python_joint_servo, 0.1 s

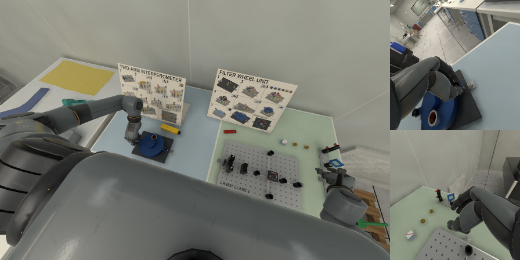R joints -46 75 -12 118 -24 -49 172, 379 -493 162, 63 11 -77, 16 -99 0, 29, tips 17 24 124, 26 69 125, 6 70 124, -13 41 67. L joints 12 69 -43 78 -101 93 7, 308 430 57, 0 -1 -100, 100 4 0, 10, tips 19 -33 123, 25 -60 124, 6 -59 124, -14 -43 56. Torso joints 871. Base. Head 17 62. Camera 113 17 747, 45 14 -88, 29 -96 0
right.servo_j([-0.809, 1.303, -0.215, 2.057, -0.414, -0.847, 3.001])
right.gripper.move(0.029)
right.move_thumb(0.017, 0.024, 0.124)
right.move_index(0.026, 0.069, 0.125)
right.move_middle(0.006, 0.070, 0.124)
right.move_ring(-0.013, 0.041, 0.067)
left.servo_j([0.203, 1.209, -0.759, 1.365, -1.761, 1.620, 0.120])
left.gripper.move(0.010)
left.move_thumb(0.019, -0.033, 0.123)
left.move_index(0.025, -0.060, 0.124)
left.move_middle(0.006, -0.059, 0.124)
left.move_ring(-0.014, -0.043, 0.056)
torso.move(0.871)
base.move(0.000, 0.000, 0.000)
head.move(0.295, 1.084)

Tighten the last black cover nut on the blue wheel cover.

right.servo_j([-0.810, 1.303, -0.215, 2.060, -0.415, -0.850, 3.001])
right.move_thumb(0.017, 0.023, 0.123)
right.move_index(0.025, 0.069, 0.124)
right.move_middle(0.006, 0.071, 0.124)
right.move_ring(-0.013, 0.041, 0.066)
left.servo_j([0.207, 1.223, -0.770, 1.383, -1.787, 1.615, 0.088])
left.gripper.move(0.000)
left.move_thumb(0.019, -0.061, 0.111)
left.move_index(0.024, -0.048, 0.119)
left.move_middle(0.006, -0.046, 0.118)
left.move_ring(-0.013, -0.043, 0.056)
base.move(0.000, 0.000, -0.001)
